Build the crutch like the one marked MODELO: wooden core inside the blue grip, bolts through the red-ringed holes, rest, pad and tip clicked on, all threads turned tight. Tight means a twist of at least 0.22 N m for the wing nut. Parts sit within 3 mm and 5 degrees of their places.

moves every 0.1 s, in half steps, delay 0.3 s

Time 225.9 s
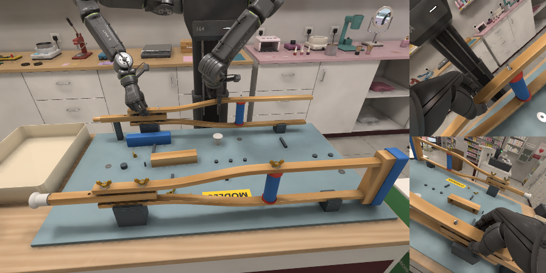C534 R441603451535593511508509401019t511522605i519556606m505550603r492536546l481535543e387503500 L513595456509599510498510401022t513476604i516441605m503442605r488443603l478446592e552508463

Rt501492500i500507500m500519502r500497506l500499503 Li501494500m500494500r501493499
Rr500499507l501498506 Li501498500m500498500r501496500
Ri501501500m500502501r500499503l500499505 Li501502500l499498500
Rm500497501r500500502l500499505
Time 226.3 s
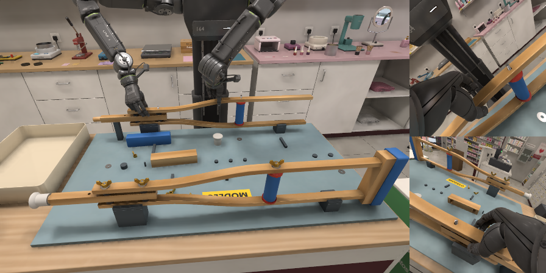C534 R441603451536593511508509401029t511517605i519562606m505557603r492535548l481535543e387503500 L513595456509599510498510401033t512482604i516436606m503436606r488438602l478438592e552508463

R502502505m500496500r500500502l500499505 Li500501500
R501498503l501500506 L502492501
R497488501l501500506 L501482498
R490472498l500501506 L499466497e486470503
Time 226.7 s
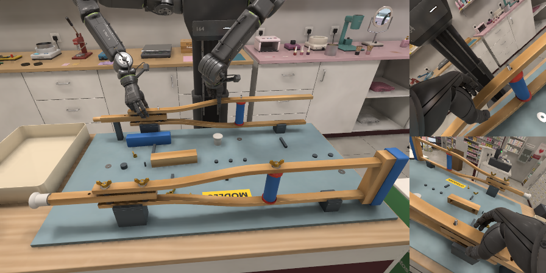C534 R441603451535593511508509401042t512512605i520566605m505568605r492534553l482533547e387503500 L513595456509599510498510401040t512487604i517434606m503434606r489433602l477432592e552508463

R484456498l500501504 L497452497e475448510
R480446497l500501499 L496442499e469436514
R481448499l500500497 L497444503498500499500e478444513
R487462500 L501462504
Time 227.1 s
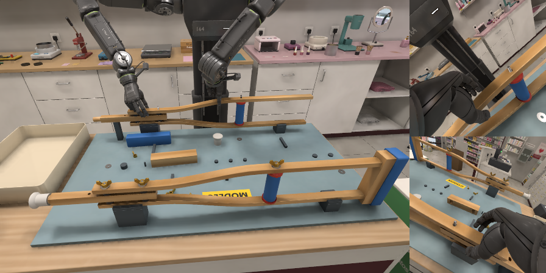C534 R440601451536593511508509401041t512512605i520566605m505566605r492534555l483532553e387501501 L513592456509599510498510401040t512487604i517434606m503434606r489433602l477432592e552506463

hold
Rl500500499
hold
hold
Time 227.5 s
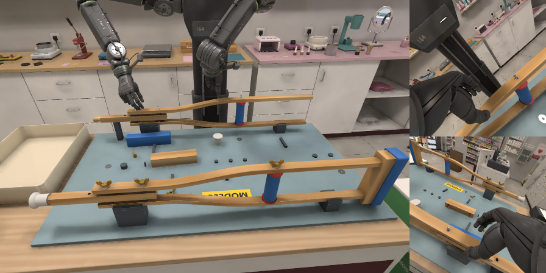C534 R437593450536592511508509401041t512512605i520566605m505566605r492534555l482533551e388493504 L512583455509599509498509400040t512487604i517434606m503434606r489433602l477432592e548496465

hold
hold
hold
Rt500498500i499503501m500496499 L503498503499500502500
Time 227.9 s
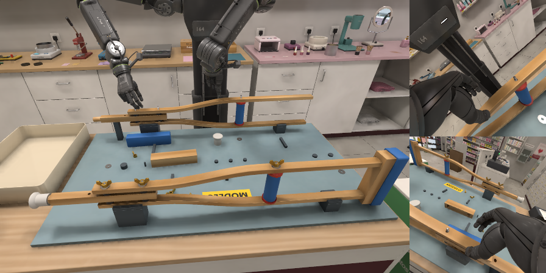C534 R437593449536593511508509401041t512512605i520566605m505566605r492534555l482533550e388492504 L512583455509599509498510400040t512487604i517434606m503434606r489433602l477432592e548496465

Rt500491501i497511501m499483490
Rt500483500i495518500m499473473
Rt501480498i495519497m500477465
Ri496512497m501488472
